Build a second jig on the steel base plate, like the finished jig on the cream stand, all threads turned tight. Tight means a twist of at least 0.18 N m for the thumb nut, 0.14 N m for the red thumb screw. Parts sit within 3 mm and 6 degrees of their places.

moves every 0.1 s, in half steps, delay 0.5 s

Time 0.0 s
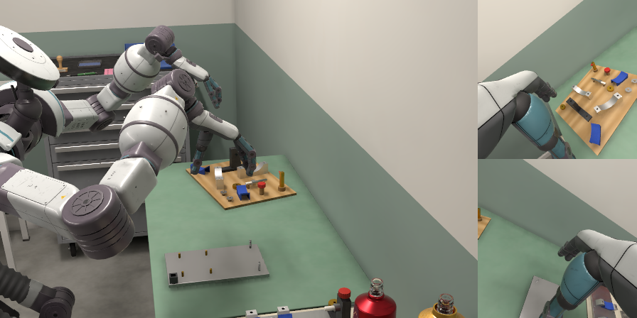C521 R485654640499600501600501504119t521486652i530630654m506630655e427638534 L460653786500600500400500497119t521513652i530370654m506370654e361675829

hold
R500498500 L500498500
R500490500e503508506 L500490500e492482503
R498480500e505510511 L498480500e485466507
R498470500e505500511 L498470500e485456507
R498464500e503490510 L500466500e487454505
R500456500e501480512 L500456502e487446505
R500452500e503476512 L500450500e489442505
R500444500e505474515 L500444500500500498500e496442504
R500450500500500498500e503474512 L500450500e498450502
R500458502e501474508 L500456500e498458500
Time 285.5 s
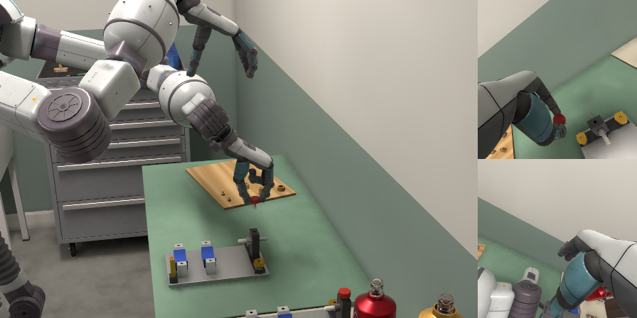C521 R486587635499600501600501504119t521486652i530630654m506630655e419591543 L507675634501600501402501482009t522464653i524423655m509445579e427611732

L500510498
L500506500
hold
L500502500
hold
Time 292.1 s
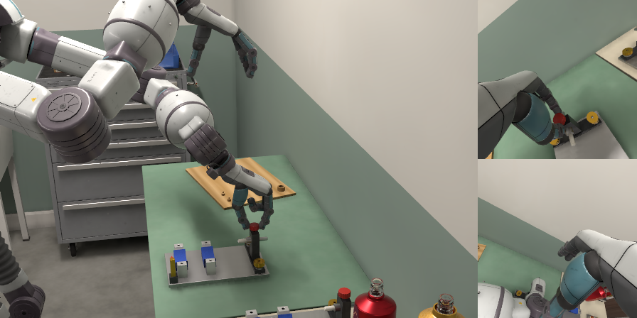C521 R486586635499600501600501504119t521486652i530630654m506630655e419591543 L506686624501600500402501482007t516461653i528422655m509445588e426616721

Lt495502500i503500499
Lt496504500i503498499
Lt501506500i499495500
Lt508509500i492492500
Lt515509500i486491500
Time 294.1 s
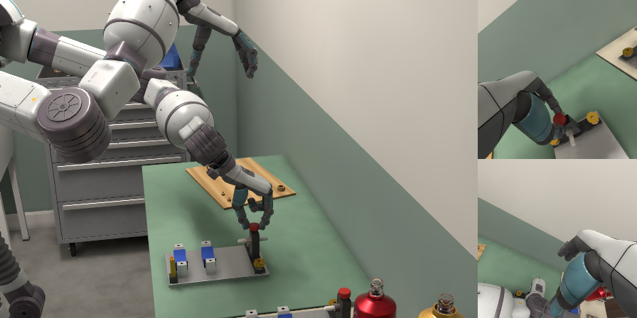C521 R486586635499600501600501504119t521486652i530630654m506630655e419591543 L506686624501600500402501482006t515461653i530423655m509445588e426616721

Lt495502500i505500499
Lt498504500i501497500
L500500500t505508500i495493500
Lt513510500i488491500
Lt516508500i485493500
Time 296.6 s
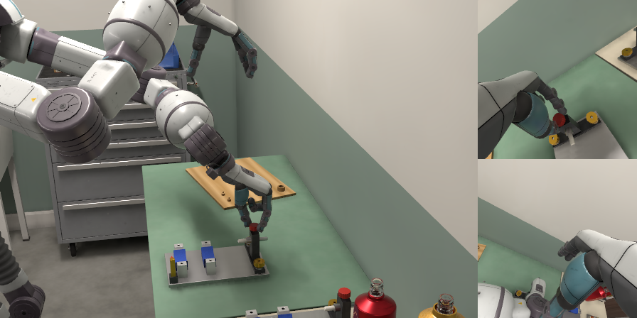C521 R486586635499600501600501504119t521486652i530630654m506630655e419591543 L506686624501600500402501482000t506455653i539428655m509445588e426616721

Lt509499499i492502499
Lt505491498i498509498
Lt503486497i501514497
Lt499487498i502514497
Lt498488498
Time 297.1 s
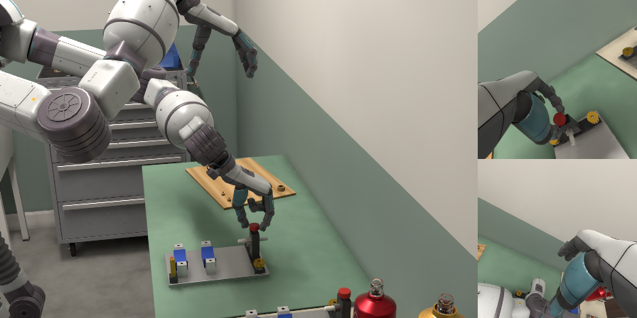C521 R486586635499600501600501504119t521486652i530630654m506630655e419591543 L506687624501600500402501482013t515465653i529419655m509445588e426616721

Lt498488498i504514497
Lt497487497i505514496
Lt497486497i506515496
Lt497485497i505516496
Lt498484498i503516496
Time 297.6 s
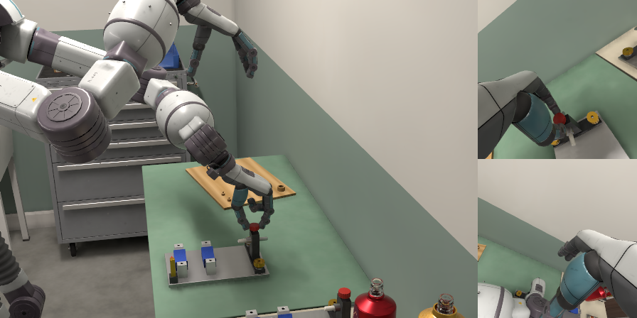C521 R486586635499600501600501504119t521486652i530630654m506630655e419591543 L506686624501600500402501482008t521462653i524422655m509445588e426616721

Lt499484498i501516496
Li499516496
Lt496498500i503504500
Lt495501500i504501499
Lt496503500i505499499
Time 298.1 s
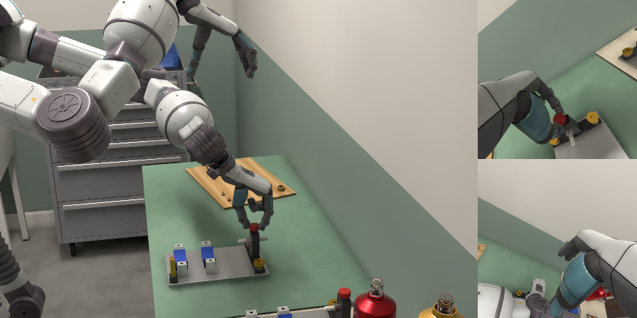C521 R486586635499600501600501504119t521486652i530630654m506630655e419591543 L506686624501600500402501482004t512459653i533424655m509445588e426616721

L500504502t500505500i501496499
Lt507508500i494493500
Lt514509500i487491500
Lt516508500i485493500
Lt511502500i489499500
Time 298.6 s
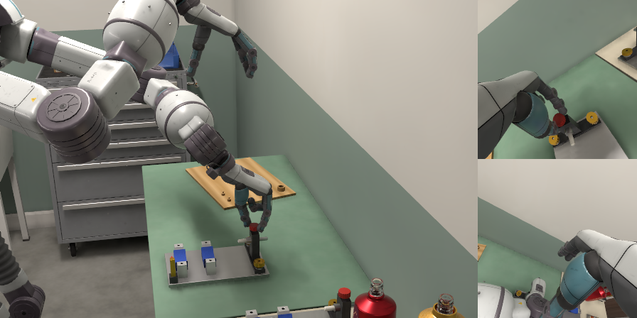C521 R486586635499600501600501504119t521486652i530630654m506630655e419591543 L506686624501600500402501482000t504456653i540428655m509445588e426616721

Lt506494499i495507499
Lt503487498i500514498
Lt502486497i502515497
Lt498488497
Lt497488497i503514496
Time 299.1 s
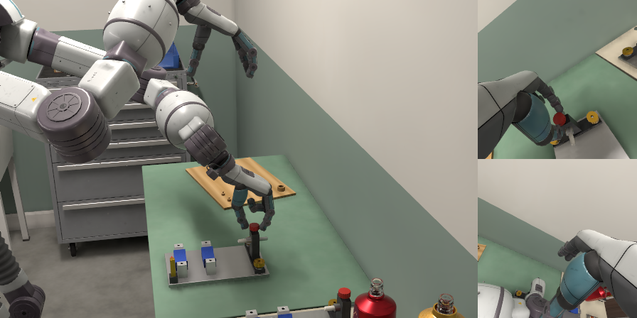C521 R486586635499600501600501504119t521486652i530630654m506630655e419591543 L506687624501600500402501482014t519466653i527418655m509445588e426616721

Lt496487497i504514496
Lt496486497i505515496
Lt496485497i505515496
Lt497484498i504516496
Lt499484498i503517496
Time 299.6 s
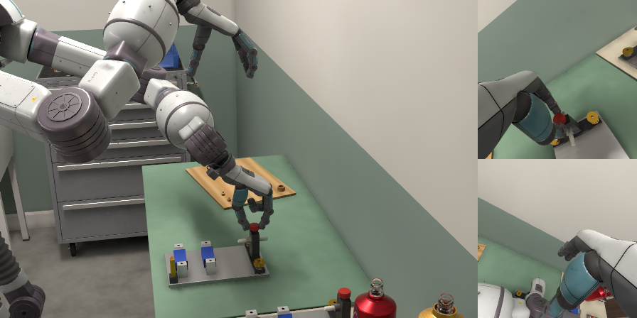C521 R486586635499600501600501504119t521486652i530630654m506630655e419591543 L506687624501600500402501482008t521462653i524422655m509445588e426616721

Lt501485498
Lt503486498i499515496
Lt496500500i503502499
Lt495503500i504499499
Lt497505500i502497499
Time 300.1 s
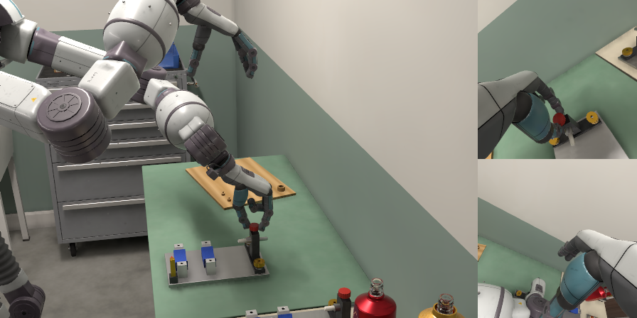C521 R486586635499600501600501504119t521486652i530630654m506630655e419591543 L506687624501600500402501482002t511458653i534425656m509445588e426616721

Lt503508500i496494500
Lt511510500i489492500
Lt516509500i485492500
Lt514504500i488496500
Lt508497499i494504499
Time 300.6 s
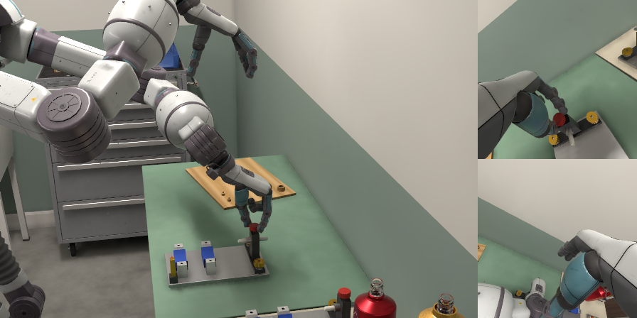C521 R486586635499600501600501504119t521486652i530630654m506630655e419591543 L506687624501600500402501482000t504456653i541428655m509445588e426617721

Lt504489498i499511498
Lt502485497i501515497
Lt498488497i501514497
Lt498488497i503513496
Lt497488497i504514496
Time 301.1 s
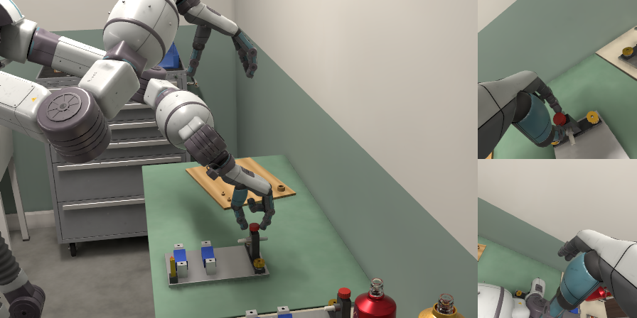C521 R486586635499600501600501504119t521486652i530630654m506630655e419591543 L506687624501600500402501482014t520466653i525418655m509445588e426616721

Lt497487497i505514496
Lt497486497i505515496
Lt497485498i504516496
Lt498484498i503516496
Lt499484498i501516496
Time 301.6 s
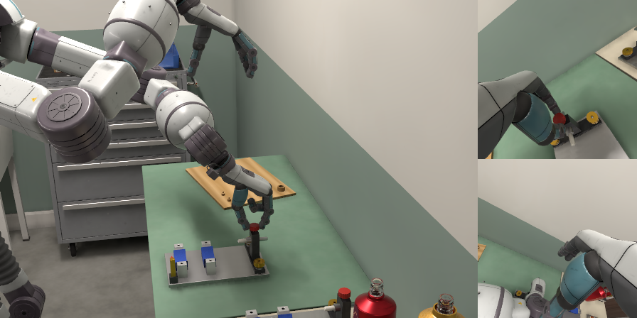C521 R486586635499600501600501504119t521486652i530630654m506630655e419591543 L506687624501600500402501482008t520462653i525422655m509445588e426616721

Lt501485498i499516496
Lt497499500i503503499
Lt495502500i504500499
Lt496503500i504499499
Lt500506500i499496500
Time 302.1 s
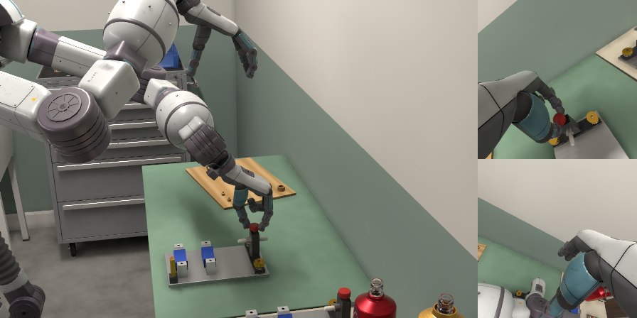C521 R486586635499600501600501504119t521486652i530630654m506630655e419591543 L506687624501600500402501482001t510457653i535426655m509445588e426616721

Lt508509500i492492500
Lt515510500i486491500
Lt516507500i486494500
Lt510500500i491501500
Lt505492499i497509499
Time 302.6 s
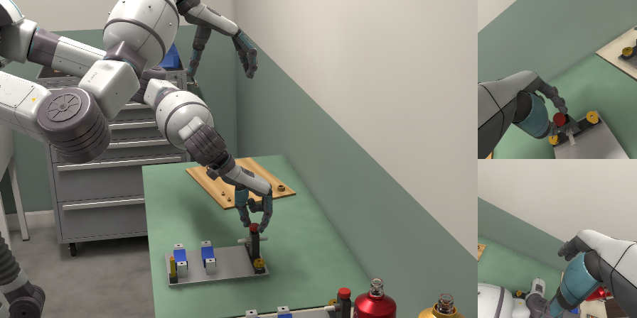C521 R486586635499600501600501504119t521486652i530630654m506630655e419591543 L506687624501600500402501482000t503457653i541427654m509445588e426617721

Lt502486497i500514497
Lt499487497i502515497
hold
Lt498488497i503514496
Lt497487497i504514496
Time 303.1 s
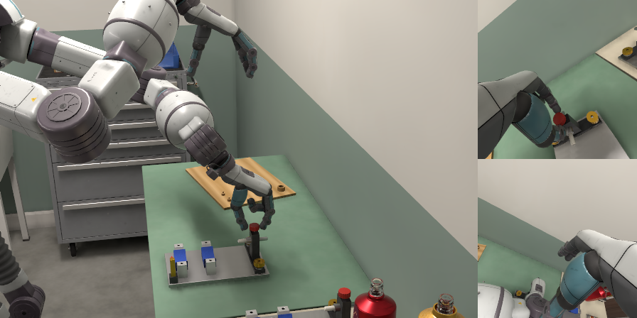C521 R486586635499600501600501504119t521486652i530630654m506630655e419591543 L506687624501600500402501482013t521465653i524419655m509445588e426616721

Lt496486497i505515496
Lt496485498i505515496
Lt498484498i504516496
Lt499484498i502516496
Lt501485498i501516496
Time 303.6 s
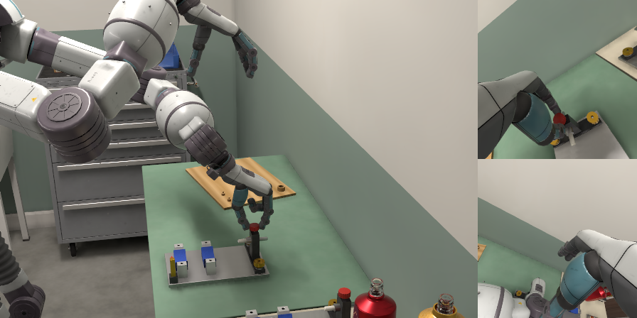C521 R486586635499600501600501504119t521486652i530630654m506630655e419591543 L506687624501600500402501482008t519462653i525422655m509445588e426616721

Lt496498500i503505499
Lt496501500i504502499
Lt495503500i504499499
Lt498504500i501497500
L500500500t505507500i495493500
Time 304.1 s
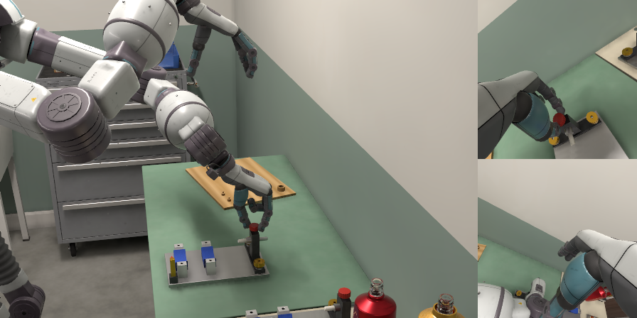C521 R486586635499600501600501504119t521486652i530630654m506630655e419591543 L506686624501600500402501482001t510457653i535426656m509445588e426616721

Lt513509500i488491500
Lt516508500i485493500
Lt512503500i488498500
Lt507495499i494506499
Lt503488498i499512498
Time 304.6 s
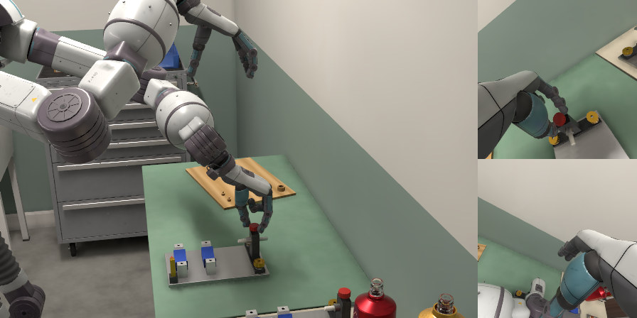C521 R486586635499600501600501504119t521486652i530630654m506630655e419591543 L506687624501600500402501482002t504458653i541426655m509445588e426617721

Lt502486497i501515497
Lt498488497i502514497
Lt498488497i503514496
Lt497487497i505514496
Lt496486497i505514496
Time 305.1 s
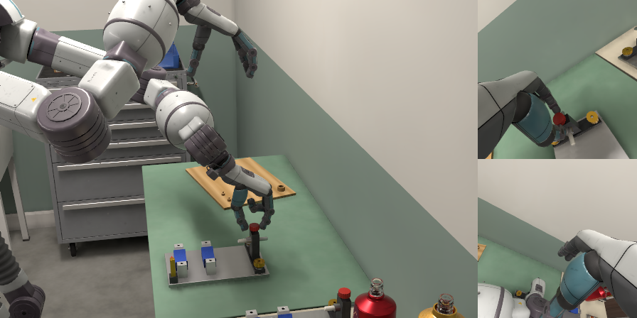C521 R486586635499600501600501504119t521486652i530630654m506630655e419591543 L506687624501600500402501482012t521465653i524420655m509445588e426616721

Lt496485497i505515496
Lt497484497i504516495
Lt498484498i503517496
Lt500484498i501517496
Li499516496
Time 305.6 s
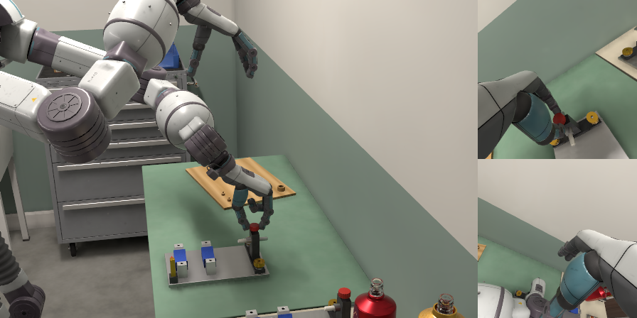C521 R486586635499600501600501504119t521486652i530630654m506630655e419591543 L507687624501600500402501482008t519462653i525422655m509445588e426616721

Lt497499500i504503499
Lt495502500i505500499
Lt496504500i503498499
Lt502507500i498494500
Lt510509500i491491500
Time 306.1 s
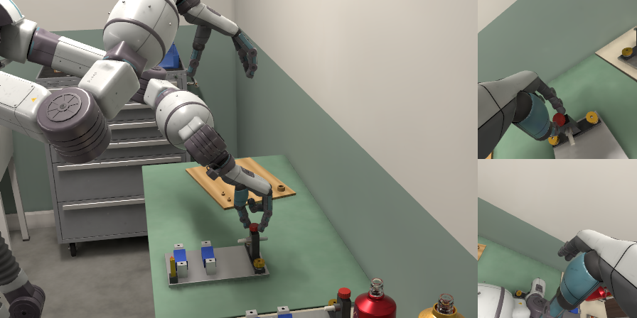C521 R486586635499600501600501504119t521486652i530630654m506630655e419591543 L506687623501600500402501482000t508456653i536427656m509445588e426616721

Lt515509500i485492500
Lt514505500i486496500
Lt509499499i492502499
Lt505491498i498510498
Lt503486497i501514497
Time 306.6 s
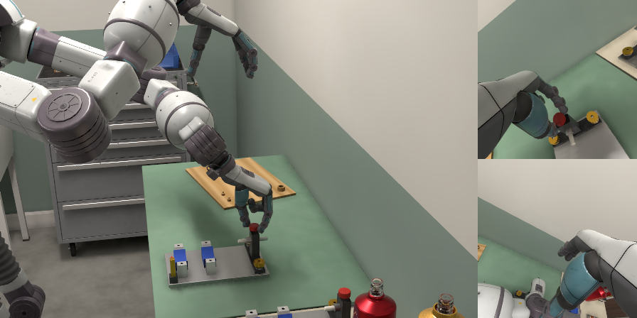C521 R486586635499600501600501504119t521486652i530630654m506630655e419591543 L506687624501600500402501482002t504458653i540426655m509445588e426617721

Lt499487497i502514497
Lt498488498
Lt497488497i503514496
Lt497487497i505514496
Lt497486497i506515496
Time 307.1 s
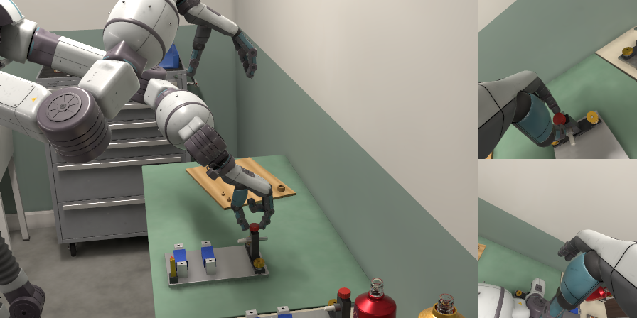C521 R486586635499600501600501504119t521486652i530630654m506630655e419591543 L506687624501600500402501482009t522463652i524421654m509445588e426616721

Lt497485498i505516496
Lt498484498i503516496
Lt499484498i501516496
Li499516496
Lt497498500i503504500
